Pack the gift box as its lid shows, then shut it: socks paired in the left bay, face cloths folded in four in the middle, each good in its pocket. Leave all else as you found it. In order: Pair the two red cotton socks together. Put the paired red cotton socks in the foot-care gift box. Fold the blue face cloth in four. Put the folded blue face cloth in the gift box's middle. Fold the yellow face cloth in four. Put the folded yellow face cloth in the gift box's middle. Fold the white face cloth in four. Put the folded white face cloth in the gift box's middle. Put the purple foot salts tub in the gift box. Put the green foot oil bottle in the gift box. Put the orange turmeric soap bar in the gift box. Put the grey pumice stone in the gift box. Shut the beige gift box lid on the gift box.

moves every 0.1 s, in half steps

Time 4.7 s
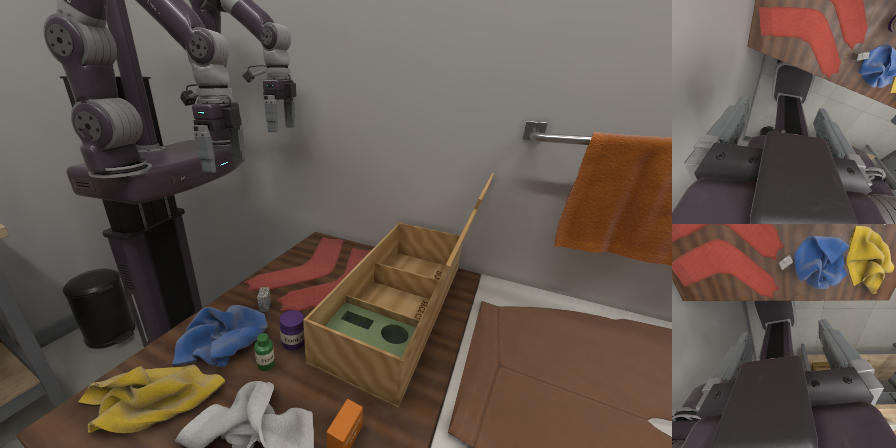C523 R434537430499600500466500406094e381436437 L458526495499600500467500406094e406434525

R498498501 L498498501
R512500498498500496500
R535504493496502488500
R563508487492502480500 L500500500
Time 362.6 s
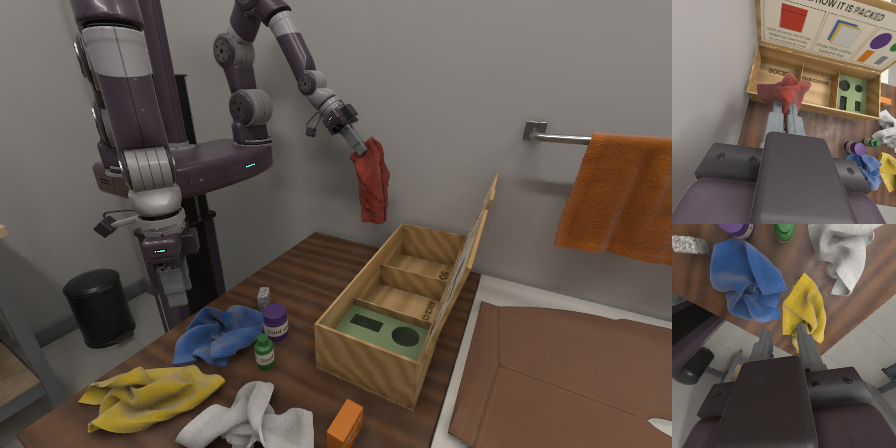C523 R427581370500600500526500403036e417456383 L517538470560574469455500411008e444440507

hold
hold
L508500498503500505500
L517500493507500512500
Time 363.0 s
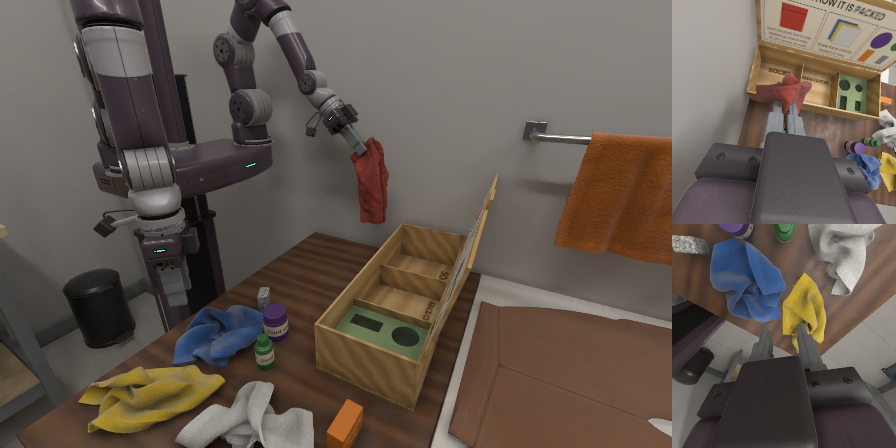C523 R427581370500600500526500403036e417456383 L517538469559575470455500411008e445440507

Re500498500 L527500488510500519500e539492480
L536502483513502525500e551496473
L551504478514502527500e562506467
Re499500498 L559502474513500525500e567516465
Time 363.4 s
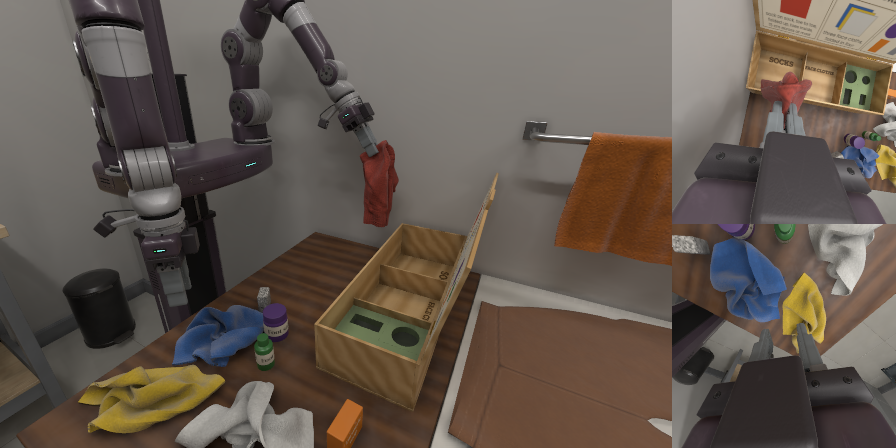C523 R427581370500600500526500403036e418456383 L525539465546586476454500411008e454440502

L551502478509500518500
L535502484508500511500
L515498494
hold
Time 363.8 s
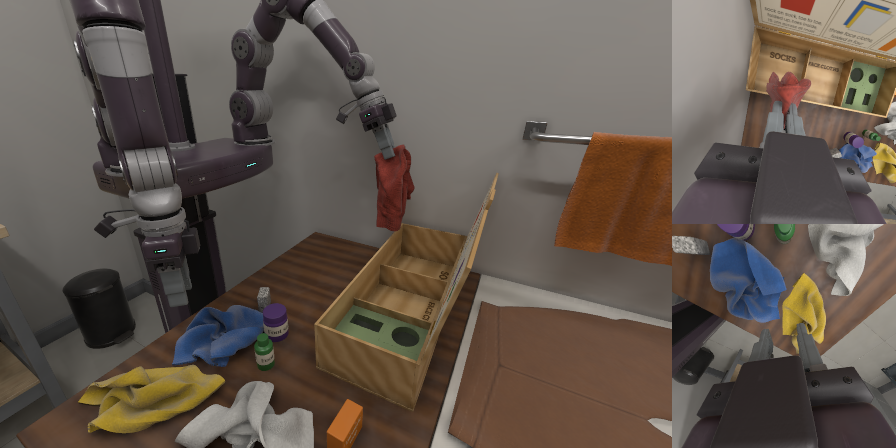C523 R427581370500600500526500403036e418456383 L534539461536591482455500411008e463443497

hold
L498498501
hold
hold
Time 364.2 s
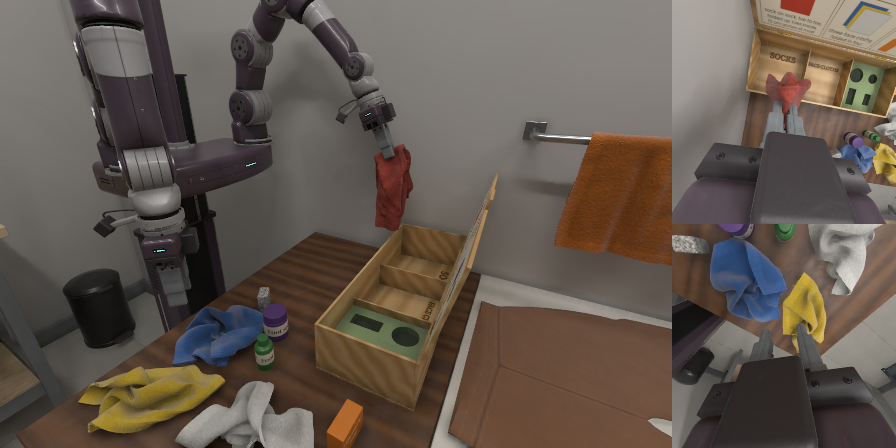C523 R427581370500600500526500403036e418456383 L533539461537591482455501411008e463443497

L499498503
hold
hold
hold
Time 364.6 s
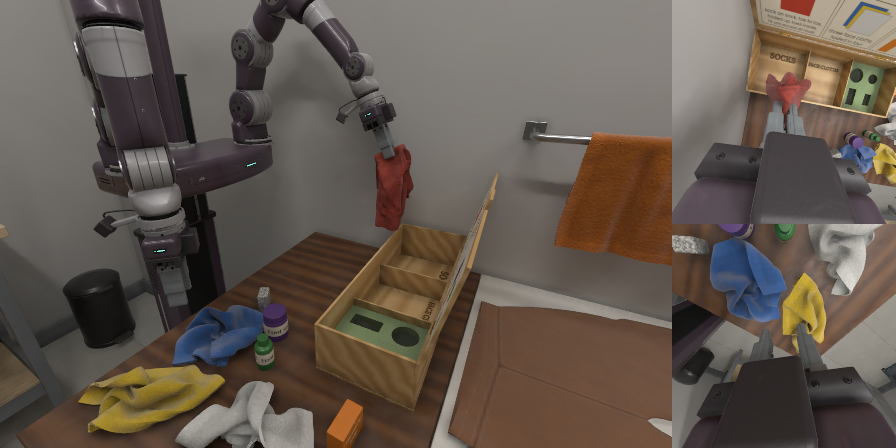C523 R427581370500600500526500403036e418456383 L534539461537591482455501411008e463443497

hold
hold
hold
hold
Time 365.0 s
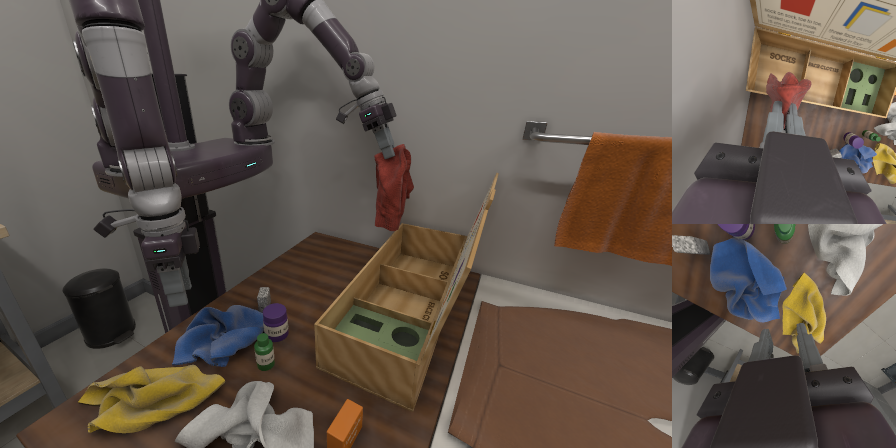C523 R427581370500600500526500403036e418456383 L534539461537591482455501411008e463443497

hold
hold
hold
hold
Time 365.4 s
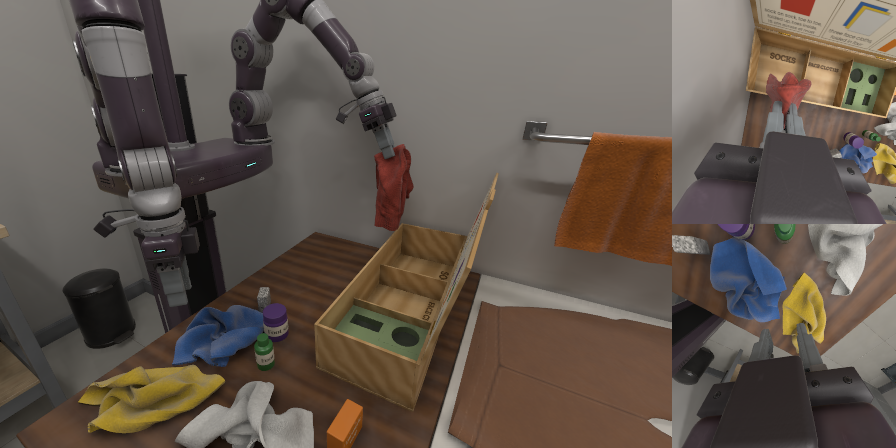C523 R427581370500600500526500403036e418456383 L534539461537591482455501411008e463443497

hold
L513498500501500502500
L529500496
L548502493499500503500
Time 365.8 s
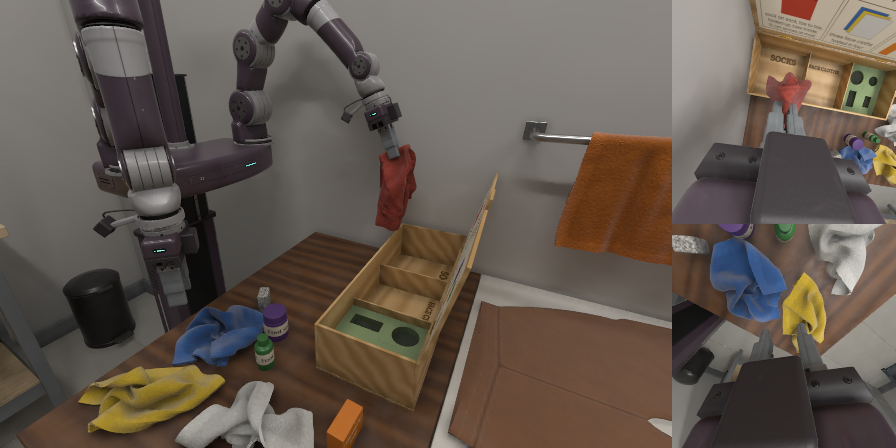C523 R427581370500600500526500403036e418456383 L538539461536592482454500411008e466444496

L559506492500498504500
L562512493505498504500
L558522494507498505500
L550534501512498510500
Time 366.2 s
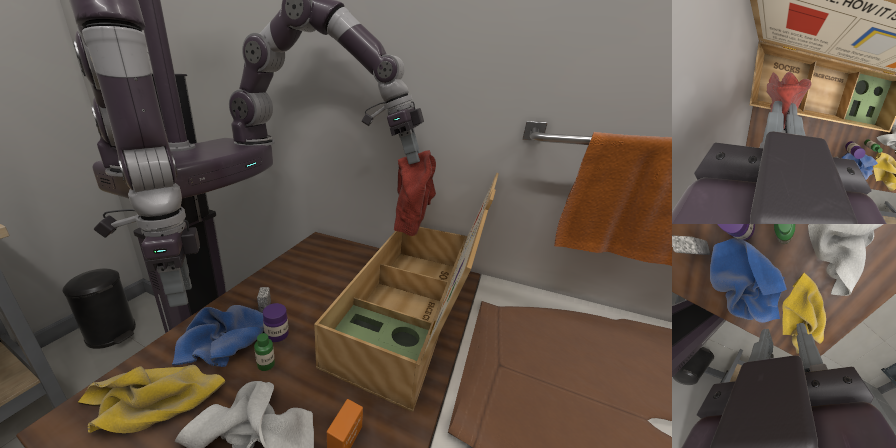C523 R427581370500600500526500403036e418456383 L551543459531594486455501410008e477451492

L543546505517498511500
L538552507519498510500
L533552507519496510500
L524542508515496508500
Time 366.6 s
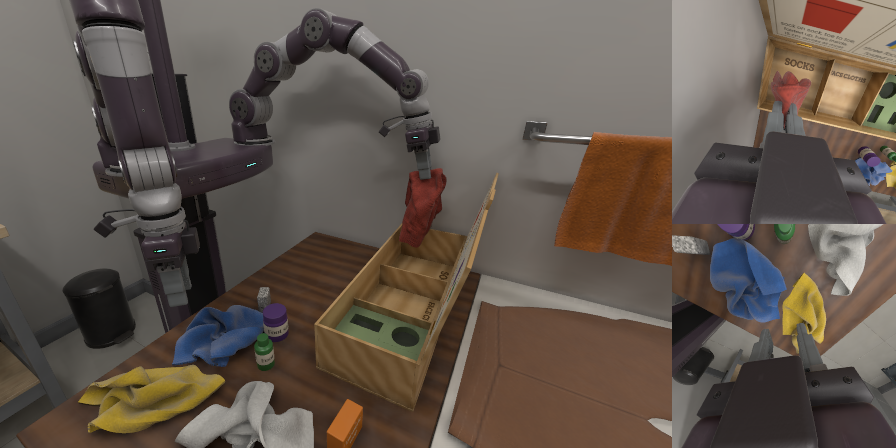C523 R427581370500600500526500403036e418456383 L558554460522597499457509410008e488464487

L517530507512498505500
L510522506508498503500
L505520506507500501500
L505526509507500501500
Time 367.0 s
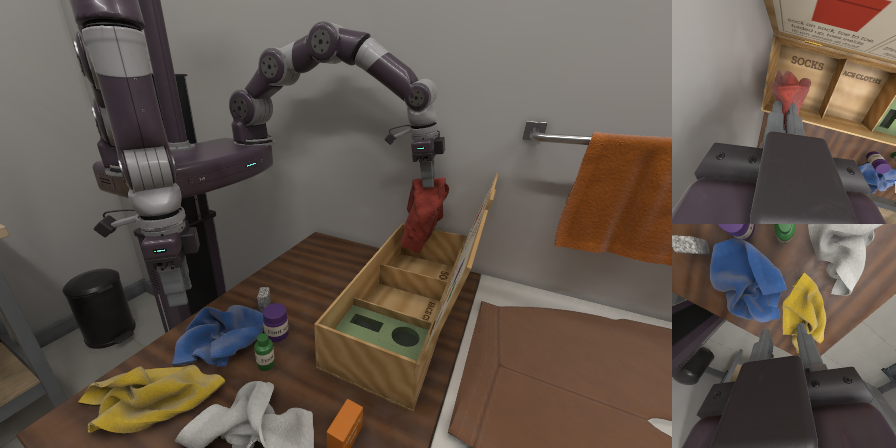C523 R427581370500600500526500403036e418456383 L561560461520598505457514411008e493470484

L507532510509498500500
L508538511510498502500
L507538510510500502500
L502538504508500503500
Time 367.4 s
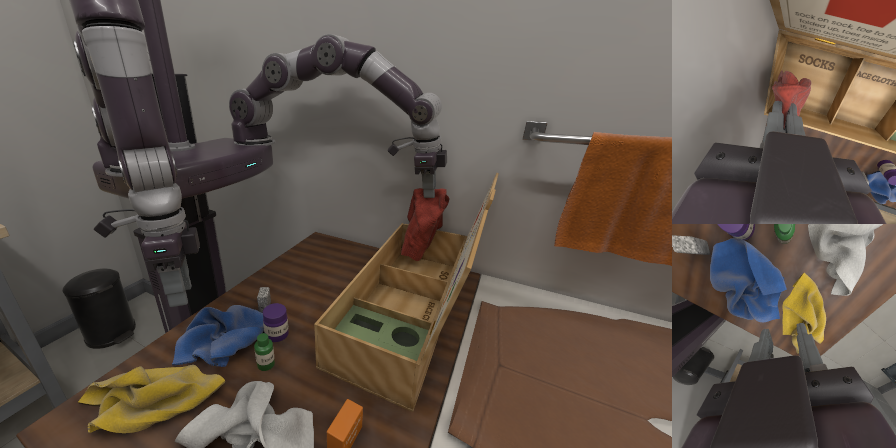C523 R427581370500600500526500403036e418456383 L563568463518598512457519412008e496478482

L498536496505500502500
L493534490504500503500
L489534488502500504500
L486532482502500504500
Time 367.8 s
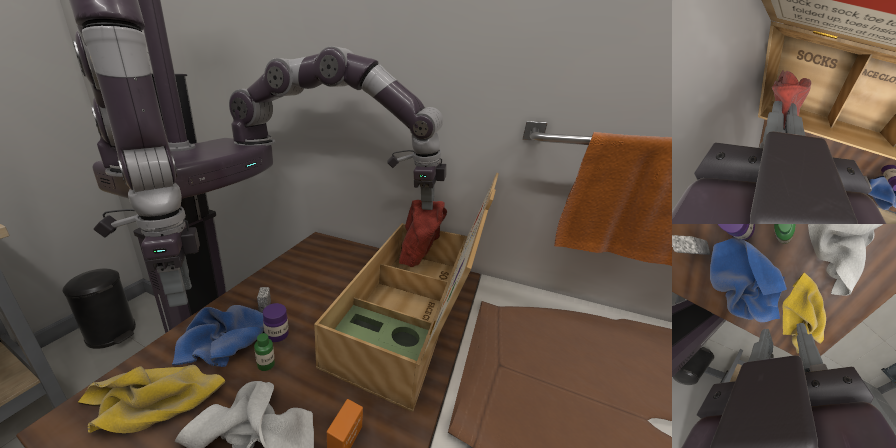C523 R427581370500600500526500403036e418456383 L561575460515598515457520412008e498484479

L487530480500500504500
L486528478
L484530479499500503500
L483530477499500503500
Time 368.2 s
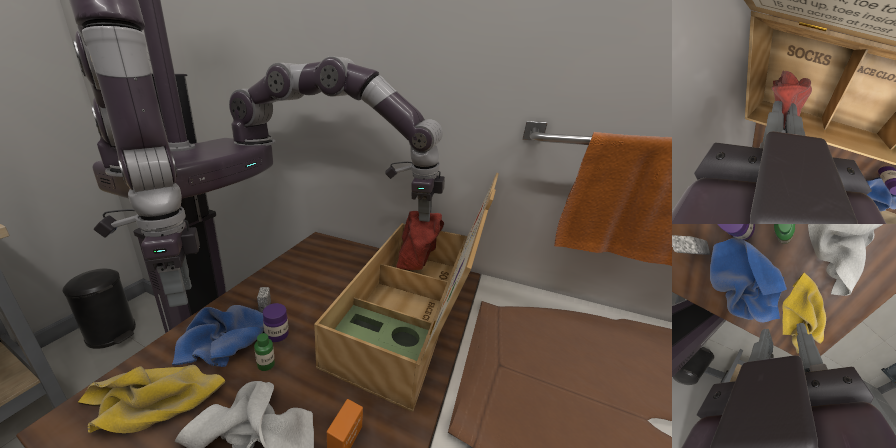C523 R427581370500600500526500403036e418456383 L558582456513598515457519412008e498490476

L483528477497500504500
L483528477497500504500
L484528479496500505500
L483528477494500505500
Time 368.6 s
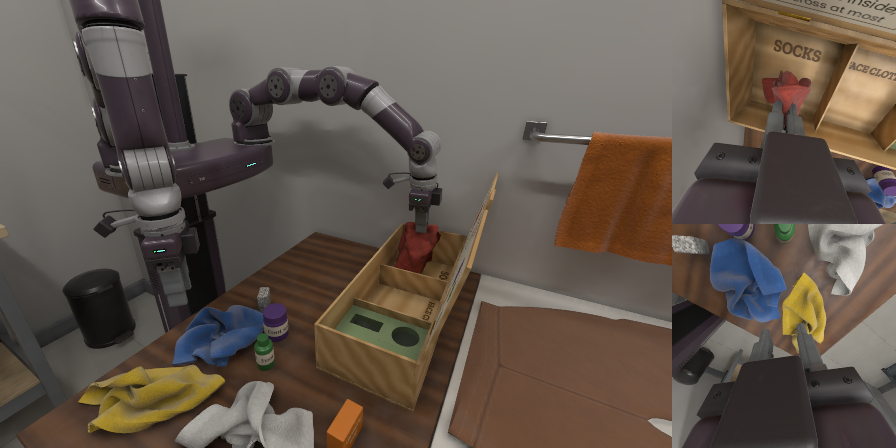C523 R427581370500600500526500403036e418456383 L556588450510599512456515411008e498495474

L483528477494500505500
L485528476494502505500
L483528475492502506500
L485528476491500505500
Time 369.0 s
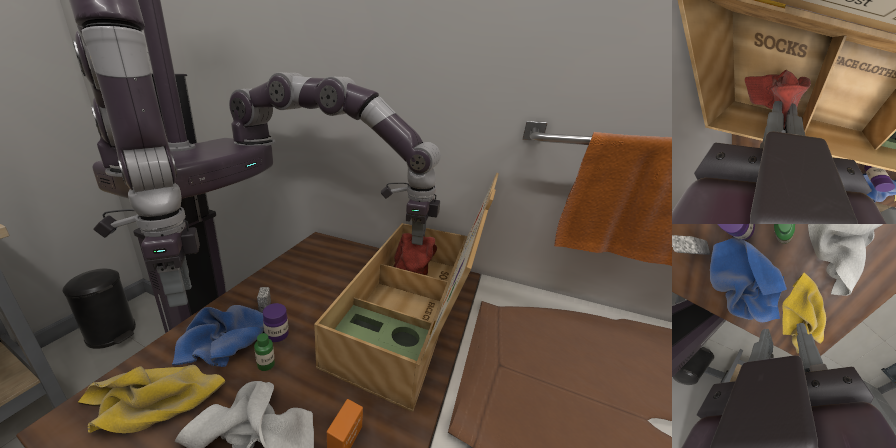C523 R427581370500600500526500403036e418456383 L552595445505600508455509411008e498501472

L484528479493500504500
L486522482496500505500
L489514488496500505500
hold
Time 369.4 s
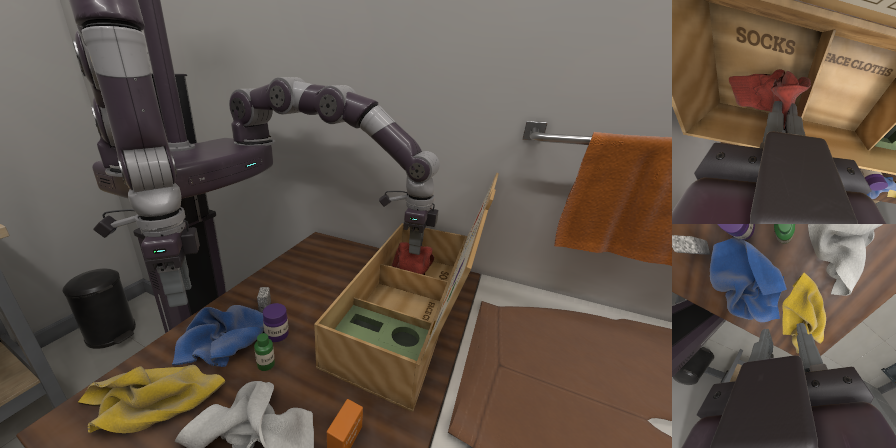C523 R427581370500600500526500403036e418456383 L550599441502600505455505411008e498506470

L498500501
hold
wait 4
L498496501
hold
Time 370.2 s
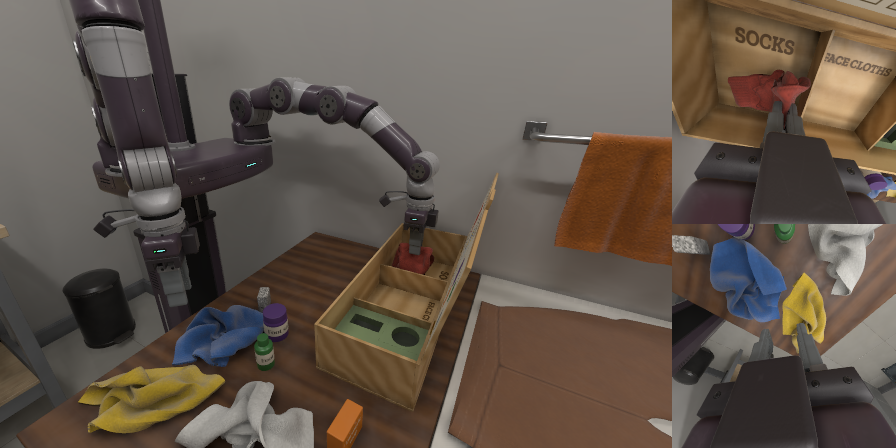C523 R427581370500600500526500403036e418456383 L550599441502600504455505411008e498506470

hold
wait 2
L500500509500496500500
L500504518500492500500
L502508526498490501500
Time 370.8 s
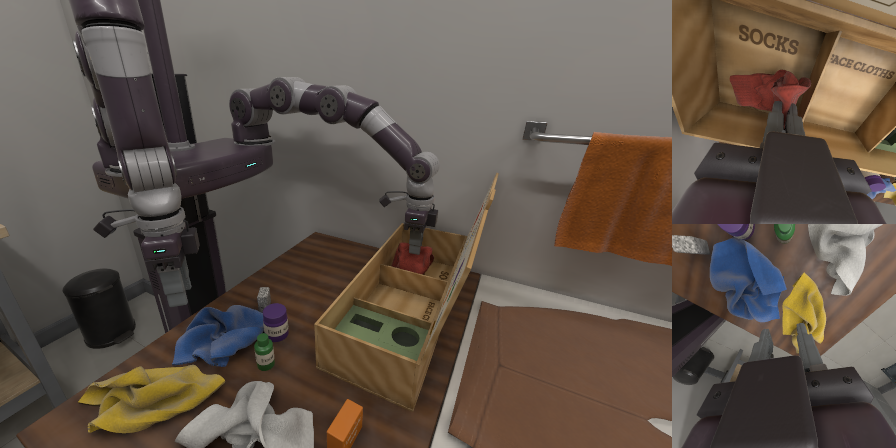C523 R427581370500600500526500403036e418456383 L551600443502600504458505409008e498506471

L504510529498486501500
L505512531498486501500
L503512532498486501500
L503514532497486499500
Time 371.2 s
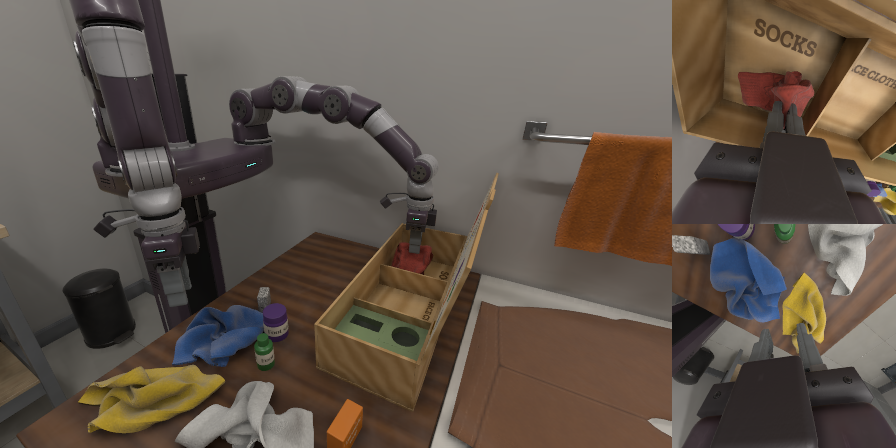C523 R427581370500600500526500403036e418456383 L552603449501600503468503405008e500506474

L504516529497486499500
L503516528498486501500
L503516528500488500500
L503518528500488500500
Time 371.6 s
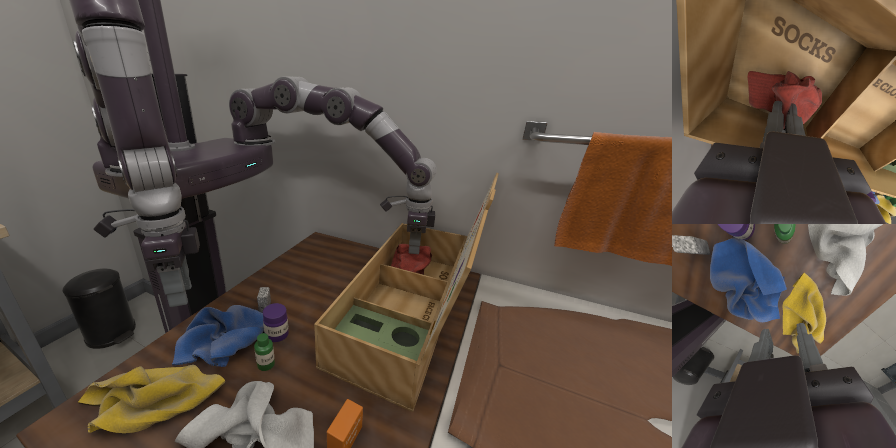C523 R427581370500600500526500403036e418456383 L553607455501600502476502403008e502508478

L501520529498488501500
L502520526497488499500
L501520524499490498500
L500522525502490499500
